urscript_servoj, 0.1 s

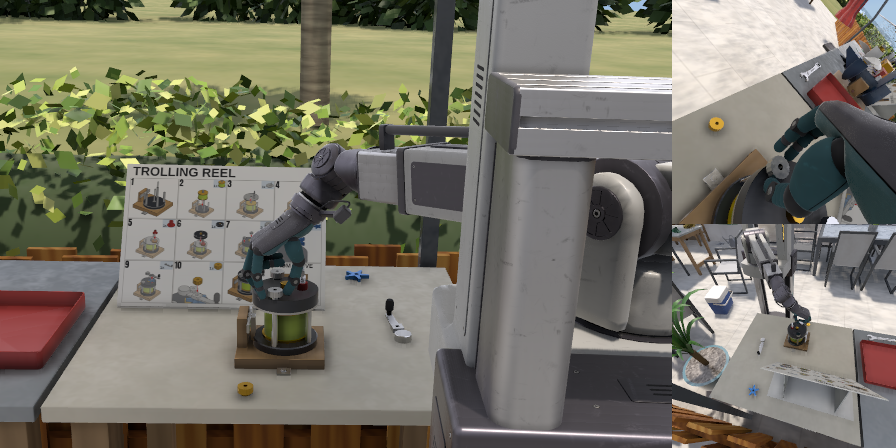R joints -38 82 84 35 -71 -78, 445 447 140, 2 -1 -100, -30 95 -1, 30, tips 15 25 122, 24 71 122, 6 70 123, -9 31 78, -18 32 70. Torso joints 697. Base. Camera -757 324 621, 96 2 -29, 3 -100 3
servoj([-0.6675, 1.4374, 0.084, 0.6185, -1.2368, -1.3634])
rq_move(172)
set_thumb([0.015, 0.025, 0.122])
set_index([0.024, 0.071, 0.122])
set_middle([0.006, 0.070, 0.123])
set_ring([-0.009, 0.031, 0.078])
set_little([-0.018, 0.032, 0.070])
set_torso([0.697])
set_base([0.000, 0.000, 0.0000])

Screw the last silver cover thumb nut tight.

servoj([-0.6651, 1.4495, 0.138, 0.6316, -1.5380, -1.7438])
rq_move(198)
set_thumb([0.015, 0.029, 0.122])
set_index([0.024, 0.063, 0.122])
set_middle([0.006, 0.066, 0.123])
set_ring([-0.009, 0.031, 0.077])
set_little([-0.017, 0.033, 0.071])
set_base([0.000, 0.000, -0.0001])
